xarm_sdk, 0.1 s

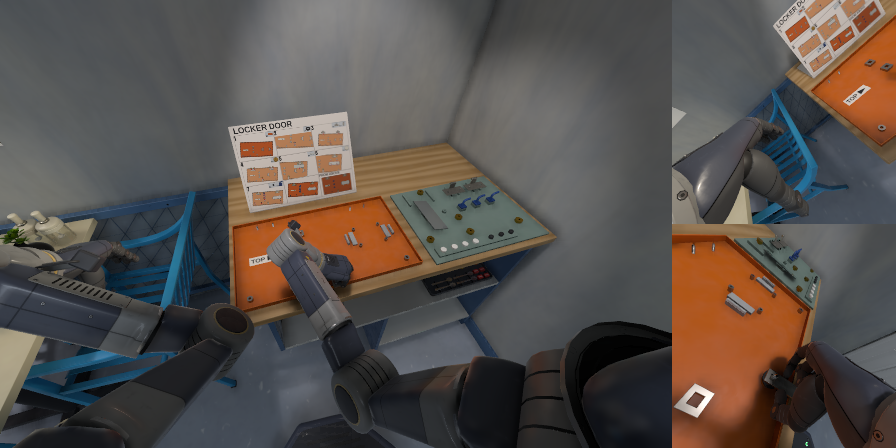R 494 -88 16, 0 0 -100, 9 -100 0, 10, tips 18 29 107, 18 63 108, 6 45 63, -10 43 56, -22 42 51. L 449 351 222, 0 0 -100, -100 0 0, 96, tips 15 12 123, 21 -106 124, 4 -106 125, -13 -107 122, -28 -104 102. Base. Camera 112 -14 667, 67 -13 -73, -19 -98 0
right.set_servo_cartesian([493.9, -87.6, 16.0, -180.0, 0.0, 5.1])
right.set_gripper_position(93)
right.move_thumb(18.1, 28.7, 107.3)
right.move_index(18.3, 62.8, 108.0)
right.move_middle(6.4, 45.5, 62.5)
right.move_ring(-10.4, 42.6, 56.0)
right.move_little(-21.9, 41.8, 50.8)
left.set_servo_cartesian([448.8, 351.4, 221.8, 179.9, 0.0, -90.0])
left.set_gripper_position(850)
left.move_thumb(15.0, 12.0, 123.1)
left.move_index(21.1, -105.7, 124.2)
left.move_middle(4.0, -106.2, 125.3)
left.move_ring(-12.6, -106.9, 121.5)
left.move_little(-28.2, -104.4, 102.2)
base.move(0.0, 0.0, 0.0)

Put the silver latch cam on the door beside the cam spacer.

right.set_servo_cartesian([494.0, -87.6, 16.0, -180.0, 0.0, 5.1])
right.set_gripper_position(155)
right.move_thumb(17.6, 24.5, 107.7)
right.move_index(17.3, 69.0, 108.0)
right.move_middle(6.4, 44.0, 66.5)
right.move_ring(-10.4, 41.6, 59.0)
right.move_little(-21.9, 40.3, 53.3)
left.set_servo_cartesian([448.8, 351.4, 221.6, 179.9, 0.1, -90.0])
base.move(0.0, -0.1, 0.0)
